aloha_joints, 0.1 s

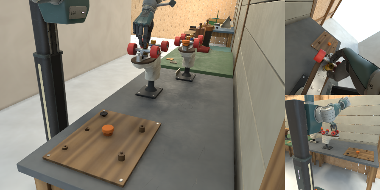R joints 112 6 -117 94 104 -102 169, 480 -2 1033, 1 1 -100, 0 -100 -1, 35, tips 15 22 124, 23 72 126, 7 72 125, -10 40 62, -21 39 58. Torso joints 734. Base. Camera 814 -921 1199, -32 86 -40, 93 36 5
[1.951, 0.106, -2.035, 1.634, 1.818, -1.782, 2.944, 0.37, 0.015, 0.022, 0.124, 0.023, 0.072, 0.126, 0.007, 0.072, 0.125, -0.010, 0.040, 0.062, -0.021, 0.039, 0.058, 0.734, 0.000, 0.000, 0.000]

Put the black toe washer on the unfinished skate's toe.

[1.950, 0.106, -2.035, 1.634, 1.818, -1.781, 2.943, 0.35, 0.015, 0.022, 0.124, 0.023, 0.071, 0.126, 0.007, 0.071, 0.125, -0.010, 0.040, 0.064, -0.021, 0.040, 0.058, 0.734, 0.000, 0.000, 0.000]
